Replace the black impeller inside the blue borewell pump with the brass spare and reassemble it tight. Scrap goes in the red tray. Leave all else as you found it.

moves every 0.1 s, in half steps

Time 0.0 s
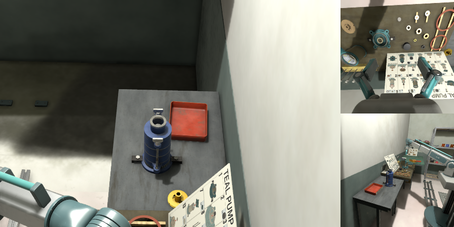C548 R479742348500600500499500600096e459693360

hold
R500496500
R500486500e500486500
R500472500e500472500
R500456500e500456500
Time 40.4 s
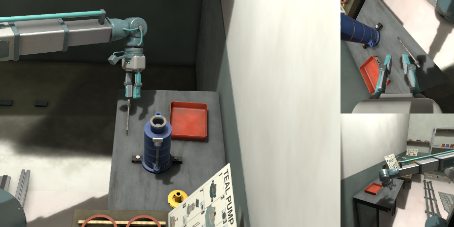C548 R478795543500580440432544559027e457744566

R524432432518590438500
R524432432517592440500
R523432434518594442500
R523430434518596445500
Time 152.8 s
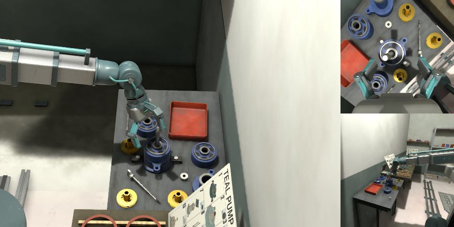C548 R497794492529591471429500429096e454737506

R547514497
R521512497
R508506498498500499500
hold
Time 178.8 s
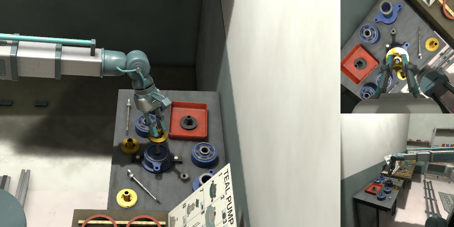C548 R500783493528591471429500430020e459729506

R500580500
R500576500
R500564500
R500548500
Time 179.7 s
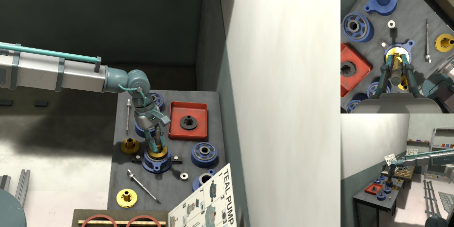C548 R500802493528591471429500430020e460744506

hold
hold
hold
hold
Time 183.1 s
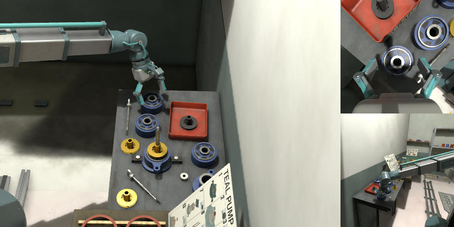C548 R495811555530591470429500429096e457753561

R499556502
R500544500
R500522500
R498510499
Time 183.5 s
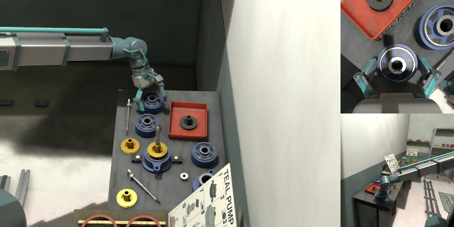C548 R495820555530591470429500429096e457760561

hold
R500500500500500500460
R500500500500500500460
R500500500500500500460
hold
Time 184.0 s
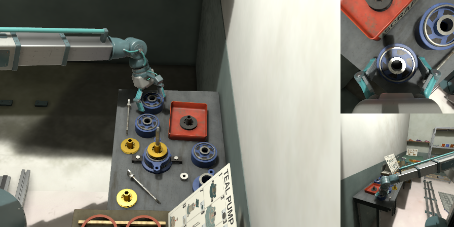C548 R495820555530591470429500429094e457760561

R500500500500500500460
R500500500500500500490
R500500500500500500490
R500500500500500500490
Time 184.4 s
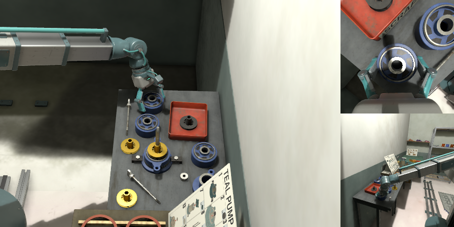C548 R495820555530591470429500429087e457760561

R500498500
R500488500
R500476500
R500464500
R498462499
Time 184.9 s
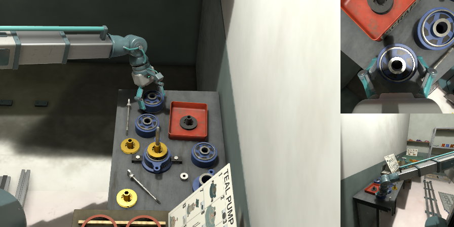C548 R495817555530591471429500429087e457757561

R498470499
R500482500
hold
hold
hold
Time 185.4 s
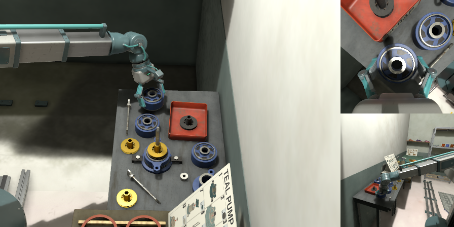C548 R495813555530591471429500429087e457755561

R502488494
R505476484
R513454468
R518434452
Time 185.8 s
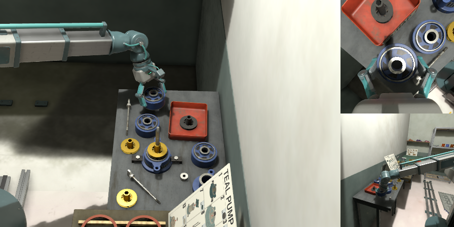C548 R496809552530591471429500429087e457752559

R526414436
R530402427
R532396423
R532396421
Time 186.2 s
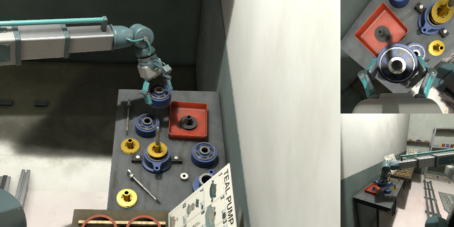C548 R502792539530591471429500429087e461738548

R529398417
R525406409
R513420397
R504438386
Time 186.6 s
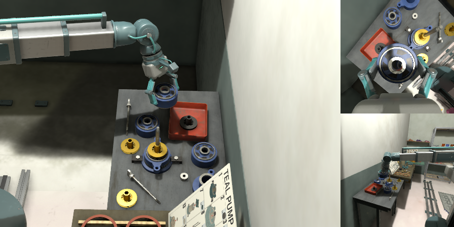C548 R506778525530591471429501429087e465724534

R491460376
R484476373
R478490382
R478498396
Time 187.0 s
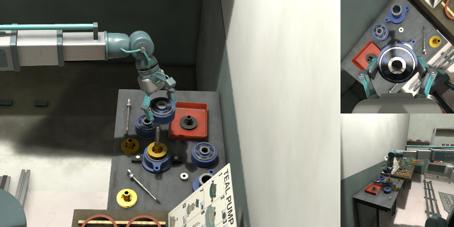C548 R503773500530591471429501429087e462719515

R483504423
R488508452
R495506478
hold
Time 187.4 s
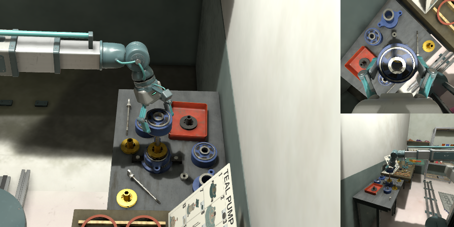C548 R501775492530591471429500429087e459721506

hold
hold
R497508501
R497522501
R497550501
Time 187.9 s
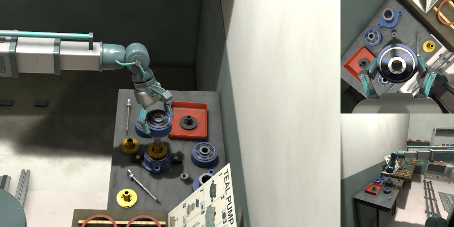C548 R501776492530591471429500429087e459722506

R500574500
R500594500
R500602500
R497596501
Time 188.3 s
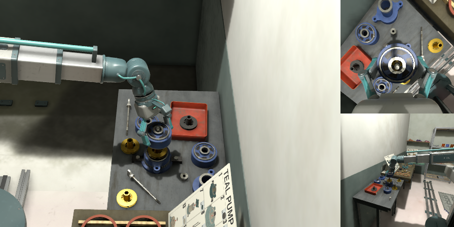C548 R501792492530591470429500429087e460736506

R497582501
R499562502
R499544502
R499530502
